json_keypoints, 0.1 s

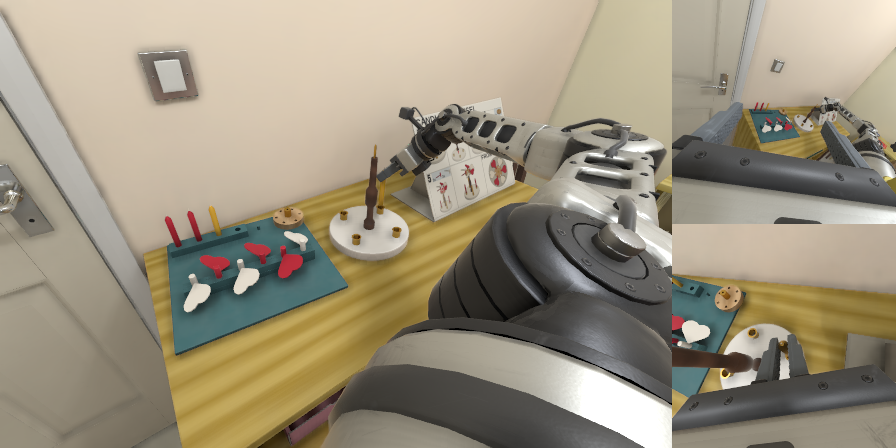R 345 -708 140, 68 -2 -73, -2 -100 1, 12. L 345 166 499, 45 -88 -17, -86 -48 20, 110. Base. Head -58 37. Camera 87 -74 486, 43 -68 -60, -84 -54 0
{"right": {"points": [263.6, -706.3, 228.4, 345.4, -692.4, 140.2, 344.8, -724.4, 140.4]}, "left": {"points": [290.8, 270.9, 520.0, 289.1, 134.7, 512.4, 400.3, 196.8, 486.5]}, "base": [0.0, 0.0, 0.000], "head": [-1.006, 0.638]}

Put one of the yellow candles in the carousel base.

{"right": {"points": [263.9, -704.8, 218.4, 345.7, -692.2, 130.2, 345.1, -721.9, 130.4]}, "left": {"points": [290.9, 271.0, 520.0, 289.2, 134.7, 512.4, 400.4, 196.8, 486.4]}, "base": [-0.2, 0.0, 0.000]}
